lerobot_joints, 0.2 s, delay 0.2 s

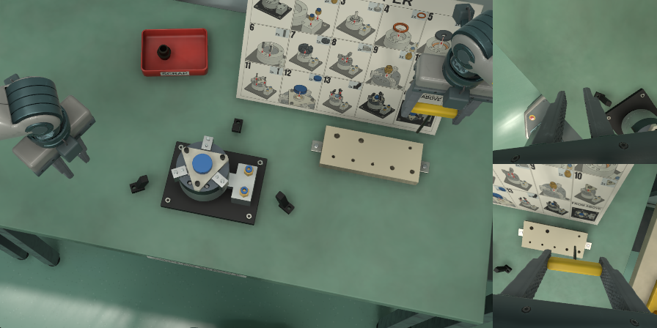R joints 119 46 -120 96 -71 78 45, 628 -314 222, 1 2 -100, -2 -100 -2, 79. L joints 106 60 -105 128 95 -84 -58, 474 305 160, 0 0 -100, 83 -56 0, 29. Torso joints 678. Base. Camera 119 -40 1328, 32 3 -95, 13 -99 1
{"right_j1.pos": 118.8, "right_j2.pos": 45.6, "right_j3.pos": -120.3, "right_j4.pos": 96.4, "right_j5.pos": -70.9, "right_j6.pos": 78.2, "right_j7.pos": 45.0, "right_grip.pos": 62, "left_j1.pos": 105.9, "left_j2.pos": 60.4, "left_j3.pos": -105.2, "left_j4.pos": 127.6, "left_j5.pos": 95.0, "left_j6.pos": -84.4, "left_j7.pos": -58.2, "left_grip.pos": 23, "t1.pos": 678.4, "forward.pos": 0.0, "left.pos": 0.0, "turn_left.pos": 0.0}

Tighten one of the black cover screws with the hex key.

{"right_j1.pos": 119.6, "right_j2.pos": 39.0, "right_j3.pos": -115.4, "right_j4.pos": 100.5, "right_j5.pos": -68.8, "right_j6.pos": 80.4, "right_j7.pos": 39.5, "right_grip.pos": 54, "left_j1.pos": 105.8, "left_j2.pos": 60.4, "left_j3.pos": -105.2, "left_j4.pos": 127.6, "left_j5.pos": 94.9, "left_j6.pos": -84.3, "left_j7.pos": -58.3, "left_grip.pos": 23, "t1.pos": 678.6, "forward.pos": -0.1, "left.pos": 0.0, "turn_left.pos": 0.0}
